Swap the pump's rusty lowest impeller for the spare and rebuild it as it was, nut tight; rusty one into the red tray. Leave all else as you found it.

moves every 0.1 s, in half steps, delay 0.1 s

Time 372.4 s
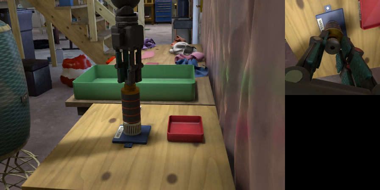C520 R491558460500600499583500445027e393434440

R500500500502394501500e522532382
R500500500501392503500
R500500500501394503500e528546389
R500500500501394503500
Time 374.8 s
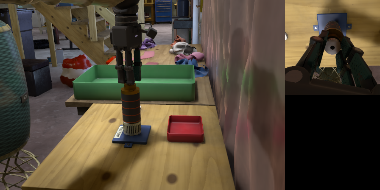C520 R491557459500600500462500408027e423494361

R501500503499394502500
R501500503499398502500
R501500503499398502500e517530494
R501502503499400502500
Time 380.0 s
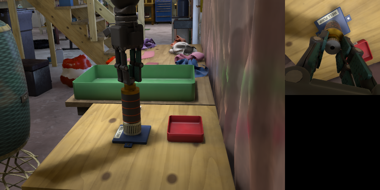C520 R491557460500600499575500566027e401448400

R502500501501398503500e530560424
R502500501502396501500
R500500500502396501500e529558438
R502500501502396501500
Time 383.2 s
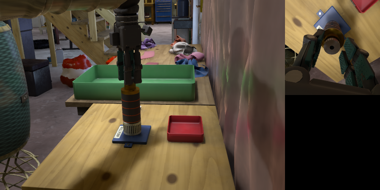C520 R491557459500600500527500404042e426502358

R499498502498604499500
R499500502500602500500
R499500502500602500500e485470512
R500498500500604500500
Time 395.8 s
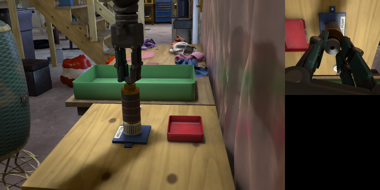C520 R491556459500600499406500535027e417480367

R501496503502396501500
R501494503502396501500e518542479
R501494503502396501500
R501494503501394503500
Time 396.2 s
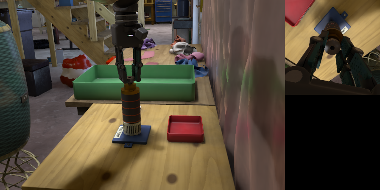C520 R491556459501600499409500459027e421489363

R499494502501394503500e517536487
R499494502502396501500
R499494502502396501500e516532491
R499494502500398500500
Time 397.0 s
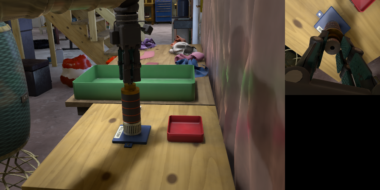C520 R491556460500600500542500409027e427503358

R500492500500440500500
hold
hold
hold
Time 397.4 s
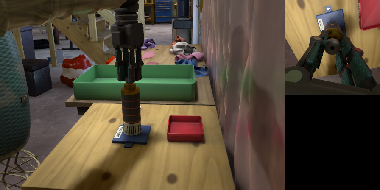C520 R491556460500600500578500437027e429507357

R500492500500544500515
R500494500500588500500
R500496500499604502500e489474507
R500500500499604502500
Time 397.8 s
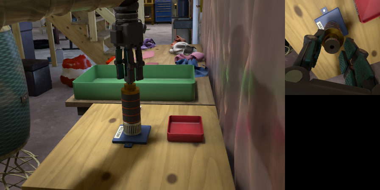C520 R491555459500600500554500416043e427504358

R500502500500604500500e487474506
R497500501498602499500
R499498502498602499500e486472508
R501500503500604500500
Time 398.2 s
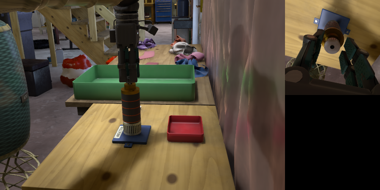C520 R491556459500600500478500402042e425498360

R500500500500604500500
R500498500498602499500e484466513
R499498502498602499500
R499500502500606500500e482466515
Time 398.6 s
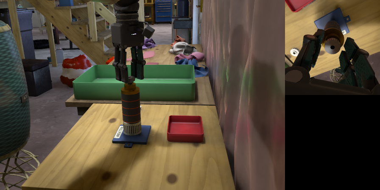C520 R491556460500600500415500447042e422491362

R499500502501608498500
R500500500498608499500e480460520
R500498500498608499500
R500500500500608500500e480456525
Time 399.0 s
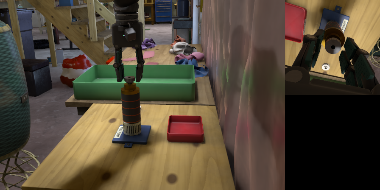C520 R491556460500600500401500515042e417482366

R499500502500608500500
R499500502500608500500e478454532
R499498502498608499500
R500498500498606499500e474448542
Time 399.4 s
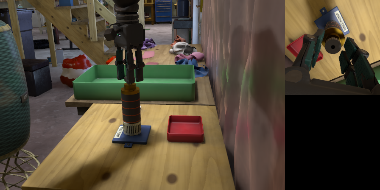C520 R491556460500600500453499589042e413472373

R499498502498608499500
R499500502500608500500e473446552
R499500502500608500500
R500500500500608500500e470446566
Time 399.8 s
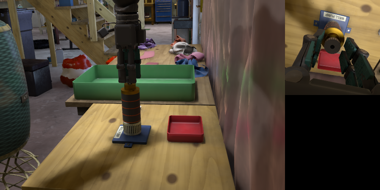C520 R491556460500600500533500594042e407460384

R500498500498608499500e470446570
R500498500498606499500
R499500502498606499500e470446589
R499500502498608499500
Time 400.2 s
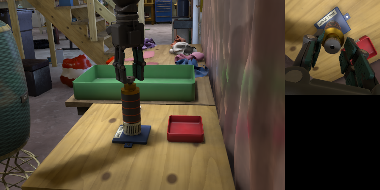C520 R491556460499600500592500539042e401448400

R500500500501608498500e472456599
R499498502501608498500e477462598
R499498502500586500460
R500500500498550499460
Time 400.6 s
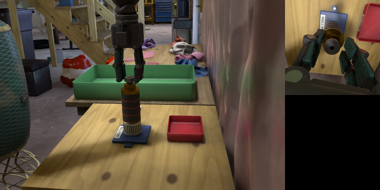C520 R491556460500600501591500458042e395438422

R500500500498522499460
R500500500500506500471
hold
hold
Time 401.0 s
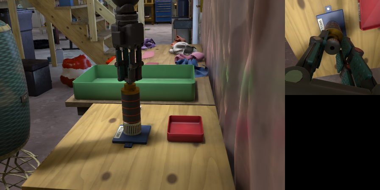C520 R491556460500600500578500438028e394436430

hold
hold
R500500500500456500500e510516448
R500500500500412500500
R500500500502398501500e523538391
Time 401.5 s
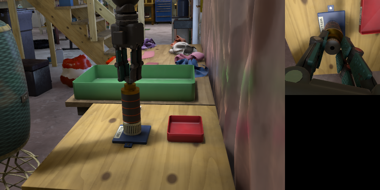C520 R491556460500600499590500457027e394437426

R500500500502396501500
R501500498502396501500e528550400
R502498501500398500500e530552407
R502498501500398500500
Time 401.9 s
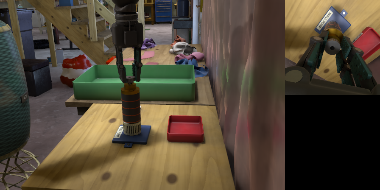C520 R491556460500600500594500534027e399446403

R502498501500398500500e530554424
R502500501500398500500
R502500501500398500500e530558436
R502500501500398500500
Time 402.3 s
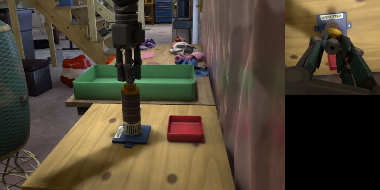C520 R491556460500600500543500590027e405457387

R502498501502396501500e527556448
R504498501500396500500
R504500501500398500500e526552458
R503498503500398500500
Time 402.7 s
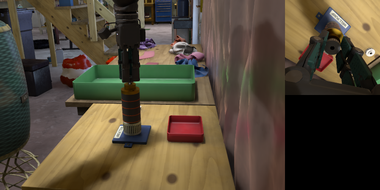C520 R491556460499600500466500594027e411469375

R502498501502398501500e523548466
R501498503503398499500
R501500503503398499500e520544473
R501500503500398500500
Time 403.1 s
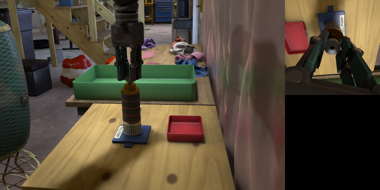C520 R491556459500600500410500543027e416479368

R501500503500396500500e522542480
R501498503500398500500
R501500503503398499500e518540481
R499500502502398501500
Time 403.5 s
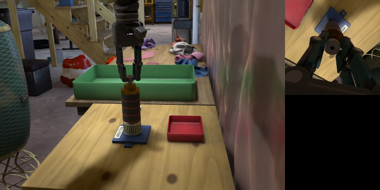C520 R491555459500600500406500467027e420488363

R499500502500398500500e516536487
R501498503500398500500
R499498502500396500500
R499498502502396501500e515532488
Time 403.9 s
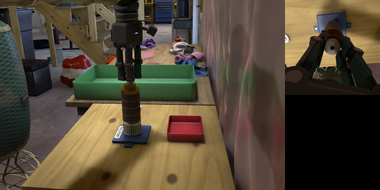C520 R491555460500600500457500410027e424496360

R499500502500398500500
R500500500500398500500e515530493
R499498502500398500500
R499498502500398500500
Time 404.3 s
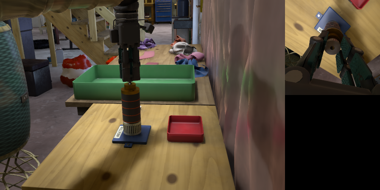C520 R491555460500600500533500406027e427502358

R500498500499404502500e514526497
R500500500499440502500
hold
hold
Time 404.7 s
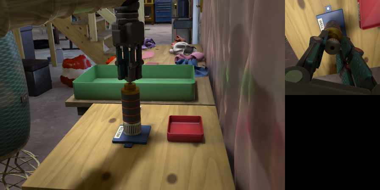C520 R491555459500600500578500438027e429507357

hold
hold
R496482499
R487466495
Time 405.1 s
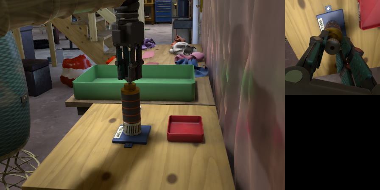C520 R491555459500600500578500438027e429507357

R456476482
R428498465500502500500
R414516456500504500500e440532444
R411528457500506500500
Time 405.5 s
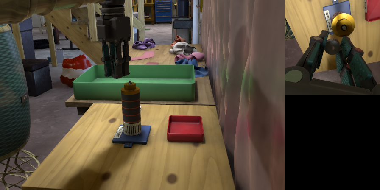C520 R480552454501600500577500437027e422507352

R420548462499506502500
R431564466
R453584476499504502500
R471596487
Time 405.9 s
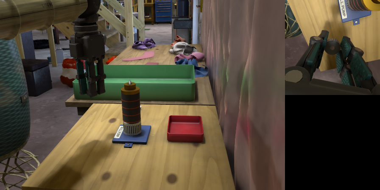C520 R464564446501600500575499434027e409516341

R487600495499504502500e501546485
R496600501500504500500
R500598500500504500500
R498590499
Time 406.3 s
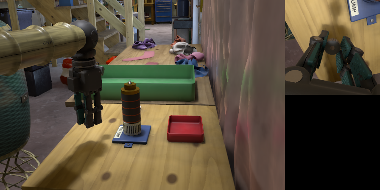C520 R461586445500600500573500432027e408526338

R499566502
R499540502
R499524502
R500516500
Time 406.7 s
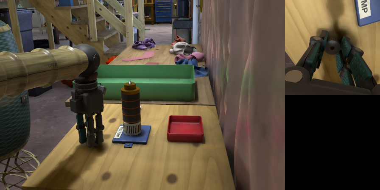C520 R461600445500600500573500431027e410530337

R500508500
hold
hold
R500506500500500500523
hold
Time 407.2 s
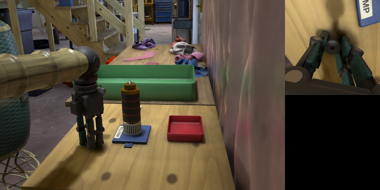C520 R461600445500600500573500431027e410531337

hold
hold
hold
hold
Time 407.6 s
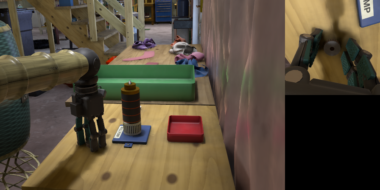C520 R461601445500600500573500431051e410531337

R499486502e499504497
R501470503501500498534
R507462505504502495500
R512458507507504492500
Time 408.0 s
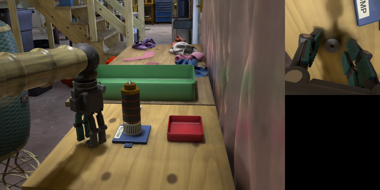C520 R461597445501600500573500431058e410531337

R520462509512504485500
R524468511516506478500
R527472512520506475500
R527474512519506477500
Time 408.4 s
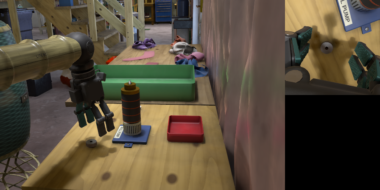C520 R466589447514598510569498428085e405531335

R526476512518506479500
R522480510515504482500
R512488507508502490500
hold
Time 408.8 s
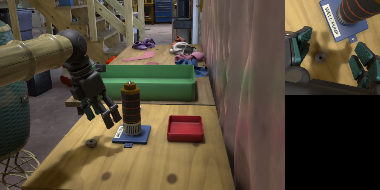C520 R471584449528594521567497425085e398535332

hold
hold
R500500500
R502500501 B499500500
R506500502 B498500500
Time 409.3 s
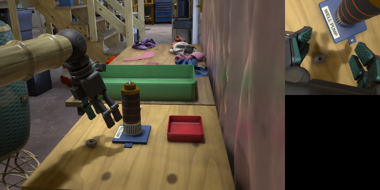C520 R471584449529593521566496425085e398535332

R508500501 B496500500
R513500500 B494500500
R515498501 B492500500
R516498502 B491500500
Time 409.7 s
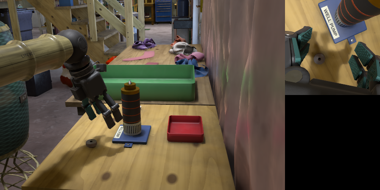C520 R472585449528594521566497425085e397534332

R520500503 B490500500
R523500500501500498500 B488500500
R525498501 B487500500
R525498501 B486500501
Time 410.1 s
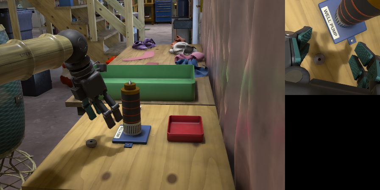C520 R472585449529593521566497425085e395533333

R529500502e517500506 B485500501
R532500501e520500509 B485500500
R532500501e518496509 B484500500
R532500501e517492511 B484500500
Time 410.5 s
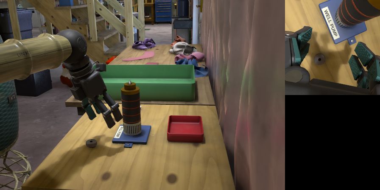C520 R472584449529593521567496426085e393532335

R529498502e516494508 B484500500
R532498501e516496508 B484500500
R532500501e516496508 B484500500
R530500500e517496511 B485500500
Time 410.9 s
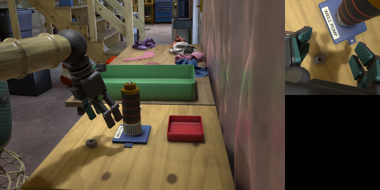C520 R472584449529593521567496426085e389531337

R527500501e514496507 B486500500
R527500501e516494510 B486500500
R525500503e514496507 B487500500
R521498501e512498507 B489500500
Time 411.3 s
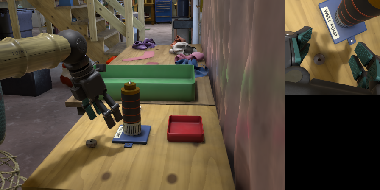C520 R472585449529593521567497426085e387530339

R519500501e511500506 B490500500
R517500500 B491500500
R513498500 B493500500
R510500502 B495500500
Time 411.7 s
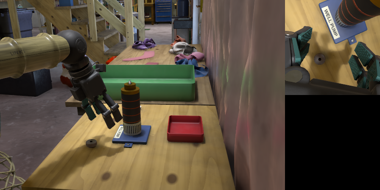C520 R471585449529593521567496426085e384530340

R508502503 B497500500
R504500501 B498500500
hold
hold
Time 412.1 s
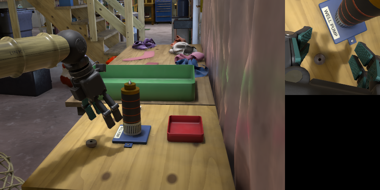C520 R471585450529593521567496425085e384529340

hold
R503496503507502492500
R505494504515504482500
R506494502517506476500
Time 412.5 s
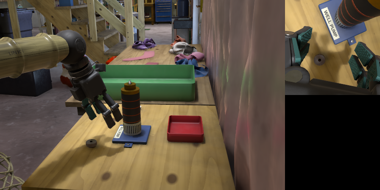C520 R472584450531592523566496425085e383530340

R509492503520508473500
R509492505522508474500
R507490505522506474500
R509490503521506472500
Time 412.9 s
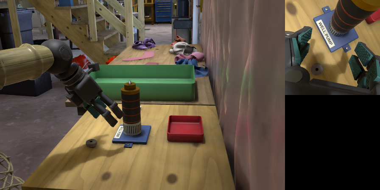C520 R474583450549580534561496421085e374536334

R509490505521508472500
R509490505523508472500
R507490505523506472500
R508492503520506473500
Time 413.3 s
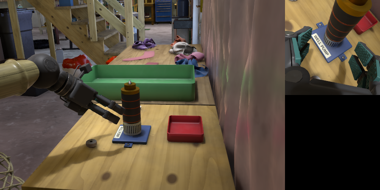C520 R476580451566562542556497417085e366543330

R508492503520506473500
R507492505520506475500
R505492504518506479500
hold
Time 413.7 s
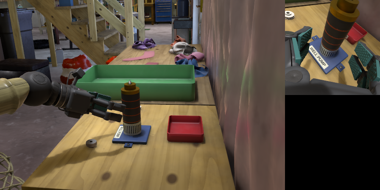C520 R477579452579541546551499414085e361549328

hold
R499498502501500498500
hold
R500500500
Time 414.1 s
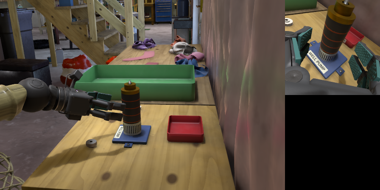C520 R478578452581535547550500413085e361551328

R504500501500500500492
R516506510
R529514519500500500485
R544518525e554502520
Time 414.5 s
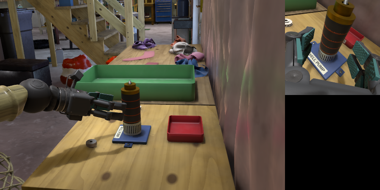C520 R479579453581534547550501413076e362551328

R547516528e558502521
R542514524e552500521
R533508521e538498514
R517502513e522500510
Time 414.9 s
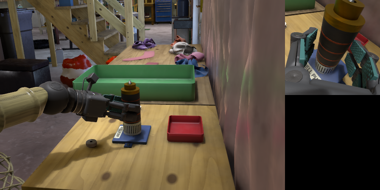C520 R489582458581534547550501413068e374551333

R505502504
hold
hold
hold
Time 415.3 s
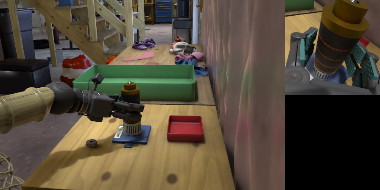C520 R491583459581534547550501413068e377551334

hold
R499500502498500499460
R499500502498500499460
R499498502500500500460
R500498500500500500460
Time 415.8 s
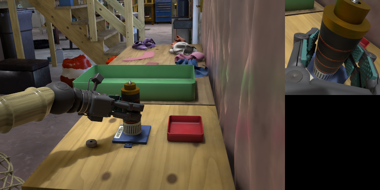C520 R491583460581534547550500413055e377551334

R500498500500500500490
R500498500500500500490
R499498502500500500490
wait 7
R497496501
hold
hold
